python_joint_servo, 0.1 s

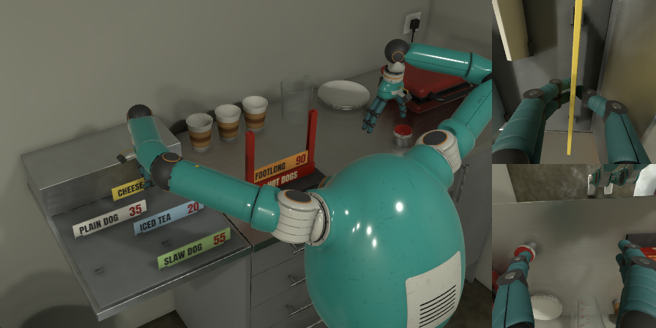R joints 90 102 -53 126 116 -98 -40, 329 -329 186, 0 0 -100, 0 100 0, 126, tips 0 -75 146, 12 74 147, -12 74 147. L joints 96 61 -82 56 -80 86 15, 603 370 50, -1 1 -100, 100 -1 -1, 0, tips 0 9 145, 12 -8 147, -12 -8 146. Torso joints 467. Base. Camera -779 887 1199, 68 -43 -60, -53 -85 0
right.servo_j([1.572, 1.777, -0.924, 2.194, 2.024, -1.715, -0.699])
right.gripper.move(0.126)
right.move_thumb(0.000, -0.075, 0.146)
right.move_index(0.012, 0.074, 0.147)
right.move_middle(-0.012, 0.074, 0.147)
left.servo_j([1.668, 1.057, -1.428, 0.977, -1.399, 1.509, 0.260])
left.gripper.move(0.000)
left.move_thumb(0.000, 0.009, 0.145)
left.move_index(0.012, -0.008, 0.147)
left.move_middle(-0.012, -0.008, 0.146)
torso.move(0.467)
base.move(0.000, 0.000, 0.000)

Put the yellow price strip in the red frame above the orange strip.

right.servo_j([1.572, 1.778, -0.925, 2.195, 2.024, -1.714, -0.700])
left.servo_j([1.724, 1.082, -1.416, 1.000, -1.391, 1.574, 0.275])
left.move_thumb(0.000, -0.013, 0.133)
left.move_index(0.012, 0.012, 0.138)
left.move_middle(-0.012, 0.008, 0.138)
